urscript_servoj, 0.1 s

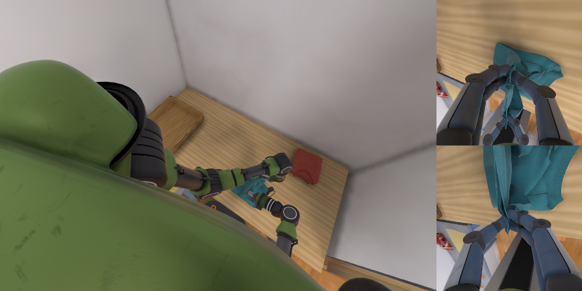R joints -4 -29 109 66 -76 81, 285 -51 129, 9 41 -91, -5 -91 -42, 0, tips 0 -9 146, 12 4 147, -12 4 146. L joints -40 13 79 13 -84 129, 424 -49 130, -3 42 -91, -5 -91 -42, 0, tips 0 9 146, 12 -6 147, -12 -7 148. Torso joints 805. Base. Camera 85 33 991, 38 25 -89, 55 -84 0
servoj([-0.0778, -0.5058, 1.8970, 1.1594, -1.3294, 1.4170]) # right
rq_move(255) # right
set_thumb([0.000, -0.009, 0.146]) # right
set_index([0.012, 0.004, 0.147]) # right
set_middle([-0.012, 0.004, 0.146]) # right
servoj([-0.7040, 0.2238, 1.3787, 0.2336, -1.4746, 2.2435]) # left
rq_move(255) # left
set_thumb([0.000, 0.009, 0.146]) # left
set_index([0.012, -0.006, 0.147]) # left
set_middle([-0.012, -0.007, 0.148]) # left
set_torso([0.805])
set_base([0.000, 0.000, 0.0000])

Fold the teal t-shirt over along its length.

servoj([-0.1855, -0.5133, 1.9015, 1.1704, -1.2318, 1.4560]) # right
set_thumb([0.000, 0.015, 0.132]) # right
set_index([0.012, -0.016, 0.137]) # right
set_middle([-0.012, -0.013, 0.138]) # right
servoj([-0.6787, 0.1792, 1.4370, 0.2351, -1.4946, 2.2215]) # left
set_thumb([0.000, -0.016, 0.132]) # left
set_index([0.012, 0.013, 0.137]) # left
set_middle([-0.012, 0.014, 0.137]) # left
set_base([0.004, -0.014, 0.0000])
